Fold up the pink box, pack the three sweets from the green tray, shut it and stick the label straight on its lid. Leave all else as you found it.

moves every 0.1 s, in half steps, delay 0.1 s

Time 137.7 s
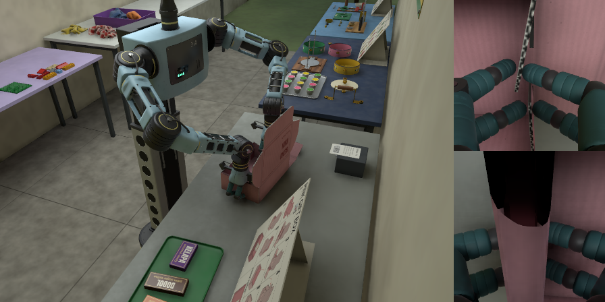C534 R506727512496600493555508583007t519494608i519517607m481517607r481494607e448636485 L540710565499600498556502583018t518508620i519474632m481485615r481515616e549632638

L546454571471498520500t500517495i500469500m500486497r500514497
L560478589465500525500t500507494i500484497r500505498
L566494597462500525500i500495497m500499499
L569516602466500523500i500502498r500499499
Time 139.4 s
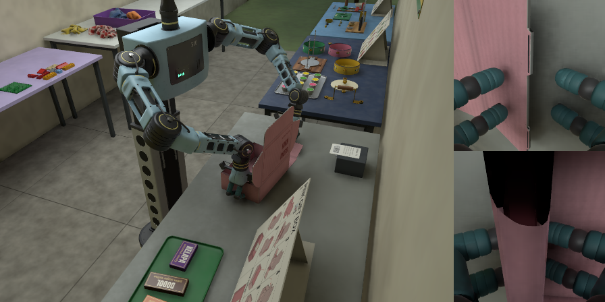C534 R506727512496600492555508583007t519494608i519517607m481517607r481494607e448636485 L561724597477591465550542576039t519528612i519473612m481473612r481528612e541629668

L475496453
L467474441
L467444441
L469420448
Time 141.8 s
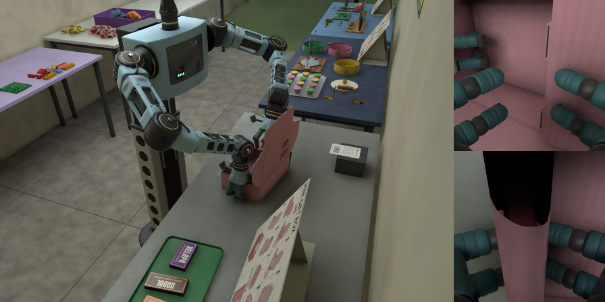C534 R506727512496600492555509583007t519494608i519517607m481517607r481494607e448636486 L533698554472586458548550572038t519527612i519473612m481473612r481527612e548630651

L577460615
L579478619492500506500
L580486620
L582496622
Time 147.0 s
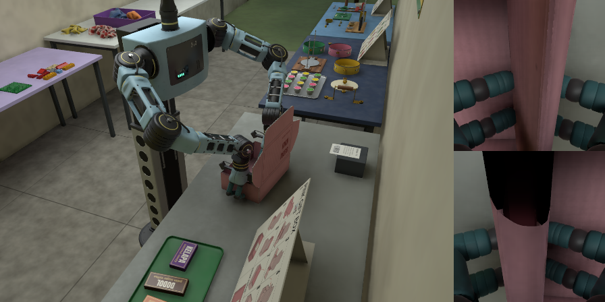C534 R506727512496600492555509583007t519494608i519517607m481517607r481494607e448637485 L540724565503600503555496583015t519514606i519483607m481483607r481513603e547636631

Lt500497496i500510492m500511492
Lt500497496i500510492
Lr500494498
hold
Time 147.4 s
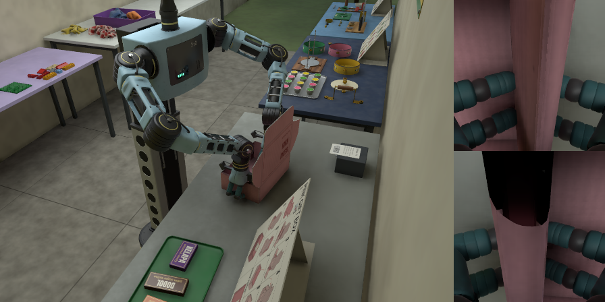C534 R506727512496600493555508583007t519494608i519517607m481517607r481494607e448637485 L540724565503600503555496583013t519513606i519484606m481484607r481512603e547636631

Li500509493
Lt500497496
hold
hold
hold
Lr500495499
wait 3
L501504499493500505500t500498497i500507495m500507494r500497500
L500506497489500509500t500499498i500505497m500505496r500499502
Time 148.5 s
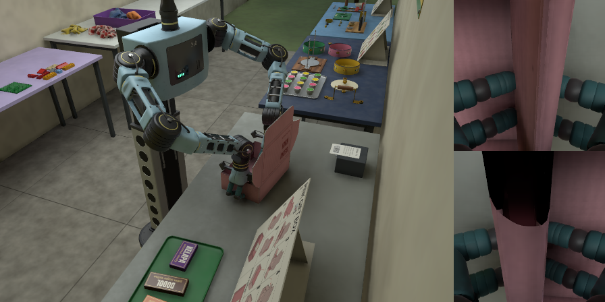C534 R506727512496600493555508583007t519494608i519517607m481517607r481494607e448637485 L540724565502600503555496583013t519513606i519484607m481484607r481512603e547636631

L500506497489500509500t500500498i500504497m500504496r500500502
Li500503497m500503497r500501502
L500502497t500500499i500502498m500502498
Li500501499
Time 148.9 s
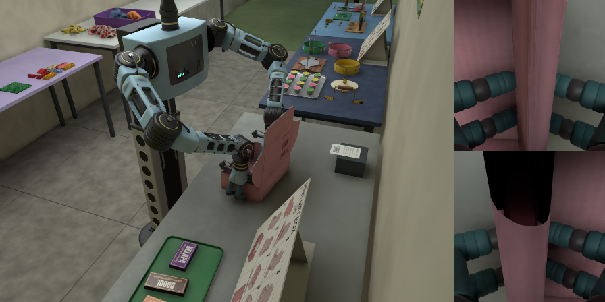C534 R506727512496600492555509583007t519494608i519517607m481517607r481494607e448637485 L540725565499600498555502583015t519515606i519483606m481483606r481514605e547636633

Lt500500499m500501499r500500501
Li500501499
L501506499t500500499r500500501
L501516499t500500499i500500499m500501500
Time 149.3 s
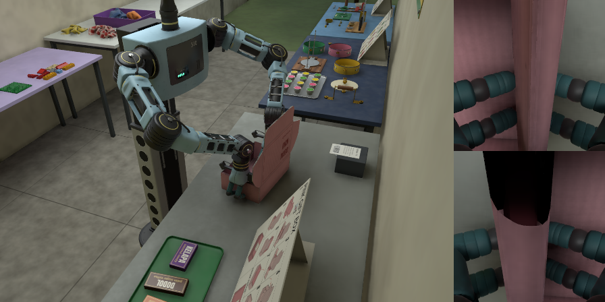C534 R506727512496600492555509583007t519494608i519517607m481517607r481494607e448637485 L540725564499600498555502583017t519516607i519483607m481483606r481515606e547636633

L501522499t500497499i500503500m500504500r500497501
L500524500t500497500i500504500m500504500r500497500
L500524500t500498500i500503500
L500526500
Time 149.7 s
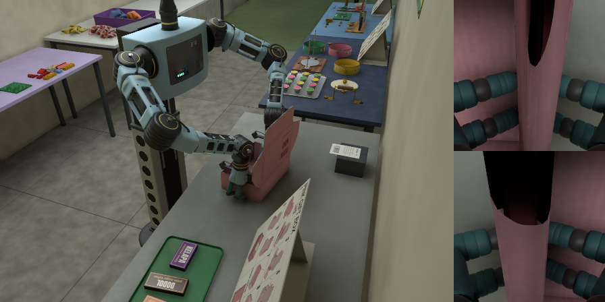C534 R506727512496600492555509583007t519494608i519517607m481517607r481494607e448637486 L540726564499600498555502583013t519514607i519485606m481485606r481514606e547637633

Lm500501500
L500526500
L500528500
hold
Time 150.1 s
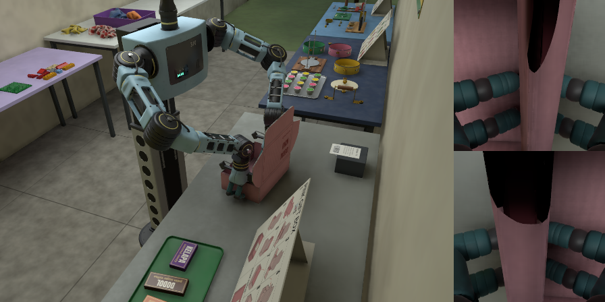C534 R506727513496600492555509583007t519494608i519517607m481517607r481494607e449637486 L540726564499600498555502583013t519514607i519486606m481486606r481514606e547637633

hold
hold
L501514499
L501504499t500497498i500504497m500504497r500494497
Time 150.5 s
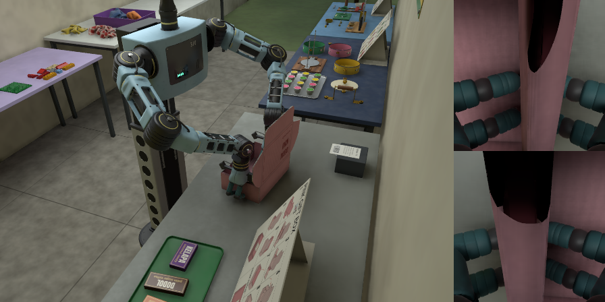C534 R506727513496600492555509583007t519494608i519517607m481517607r481494607e449637486 L540726564499600498555502583012t519514607i519486606m481486606r481514606e547637633

L501502496t500493496i500509494m500509493r500489493
L501502496t500493495i500510493m500510493r500488492
Lt500491495i500509495m500509495r500487491
Li500506497m500507497r500487491
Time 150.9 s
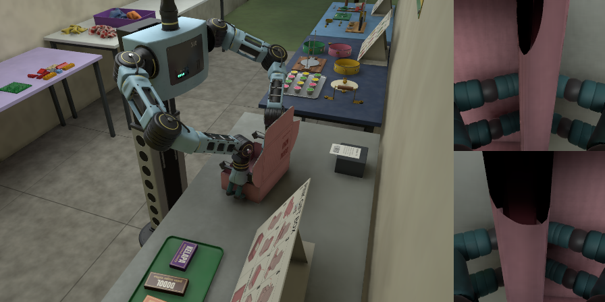C534 R506727513496600492555509583007t519494608i519517607m481517607r481494607e448637485 L540726565499600499555501584004t519512606i519491603m481491603r481511606e547637633

Lm500506498
Li500506497m500506497
L498502493
hold
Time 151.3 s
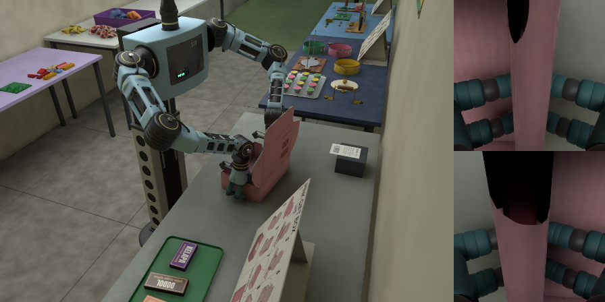C534 R506727513496600492555509583007t519494608i519517607m481517607r481494607e448637485 L540726565499600498555502583004t519511606i519491605m481491605r481511606e547637633

hold
L498506496t500495497i500504498m500504498r500491494
L497512497t500496498i500502500m500502500r500493496
L499518499t500497498i500500501m500500501r500494496
L499524499t500497499i500499501m500499501r500495497
L499526499t500498499i500499501
Lt500499500r500497499
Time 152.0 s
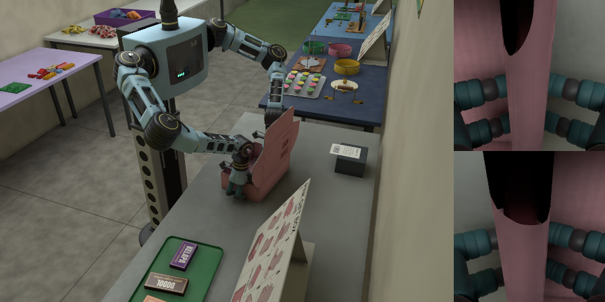C534 R506727513496600492555509583007t519494608i519517607m481517607r481494607e448637486 L541726565499600498555503583005t519511606i519490605m481490605r481511606e547637633

L497526497
L497526497r500498500
L497528497
L497528497
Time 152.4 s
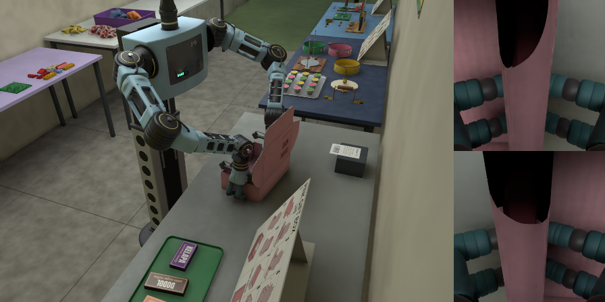C534 R506727513496600492555509583007t519494608i519517607m481517607r481494607e448637486 L541726565499600498555502583006t519511606i519489606m481489606r481511605e547637633

Lt500500501
Lm500499500
Li500499500r500498501
hold
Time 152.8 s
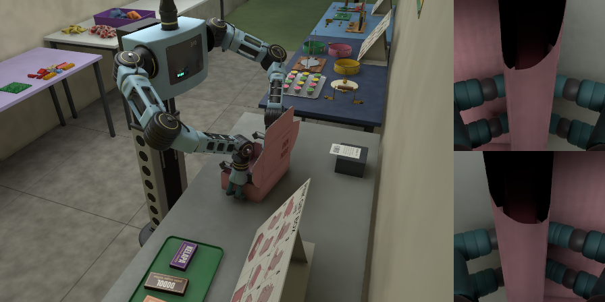C534 R506727513496600492556509583007t519494608i519517607m481517607r481494607e448637486 L541727565499600498555502583006t519512607i519489606m481489606r481511605e547637633

hold
R496522499r500501500 Lr500499500
Rt500501500r500501500 L497524497i500501500r500500499
R496520499t500498500i500502500m500502500r500498500 Lt500502500i500498500m500498500r500502500
Rt500495500i500505500m500505500r500495500 L499522499t500504500i500496500m500496500r500504500
R496518499t500484500i500509503m500509503r500485500 L499520499503500500500t500511501i500489502m500490502r500510502
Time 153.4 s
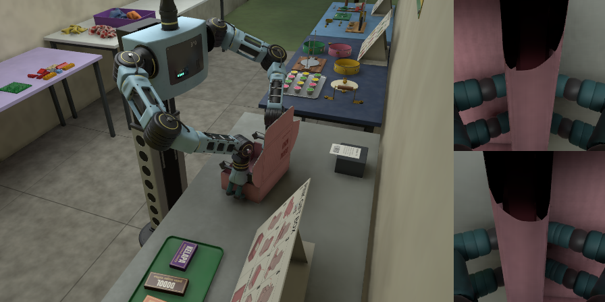C534 R506727513495600492555509583011t519492608i519519607m481519607r481492607e448637486 L540727564499600497555503583011t519514607i519487606m481487606r481514606e547637633

R496514499t500483503i500516511m500516511r500479504 L499518501t500516505i500487505m500487505r500515506
R496500499t500485503i500509507m500509507r500484504 L499502501t500511505i500489505
R496480499i500504502m500503501 L499482501t500505503m500493504r500507504
R499448501503500497500t500497501i500504501m500503500r500497501 L500448500t500501501
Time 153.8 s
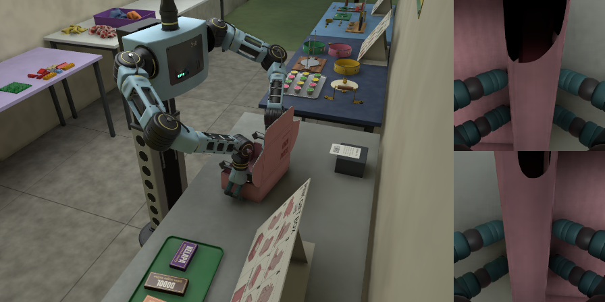C534 R505726512495600493555508583037t519473611i519526613m481527613r481473611e448636485 L540726565499600498555502583037t519528612i519475611m481475611r481527611e547637634

R500412506507500495500r500499501 L499412501501500499500i500498501m500498501
R492384509510498492500i500500499 L493384510503500497500
R481376510511498494500i500499499m500500499e460444461 L487376523
R453384504510498495500e445442459 L481386548
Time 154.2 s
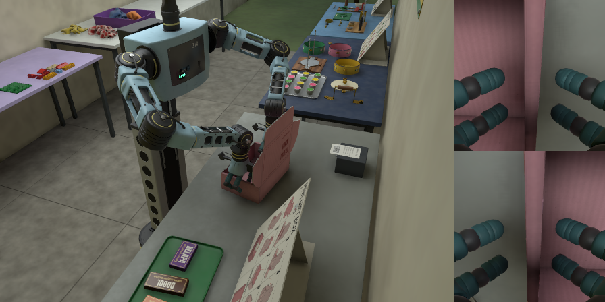C534 R505711513499600497555503583039t519473612i519528612m481528612r481472612e443630479 L540711566500600499555501583039t519528612i519473612m481473612r481528612e550631638

R426398498 L476398572503500500500
R403410494503500500500 L468412592
R398420494 L464420597
R420444496 L471444574
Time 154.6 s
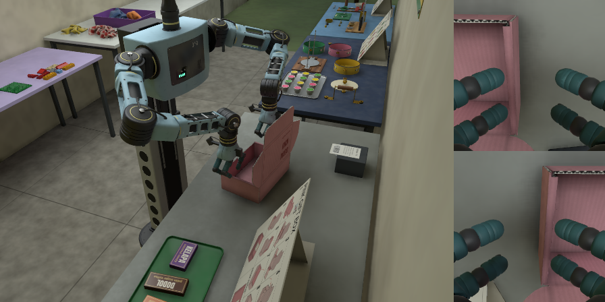C534 R493695513501600500555500584039t519473612i519528612m481527611r481472612e430621473 L536696578501600499555501583039t519528612i519473612m481473612r481528612e550623651

L483470543
R480490498
hold
L500500503
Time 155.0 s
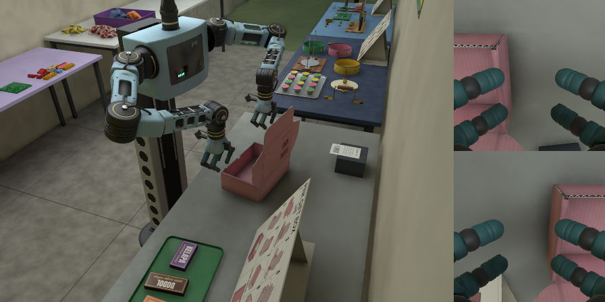C534 R487692512500600500555500584039t519473612i519528612m481527611r481472612e424619472 L534692583500600500555500583039t519528612i519473612m481473612r481528612e549621656

hold
hold
hold
hold
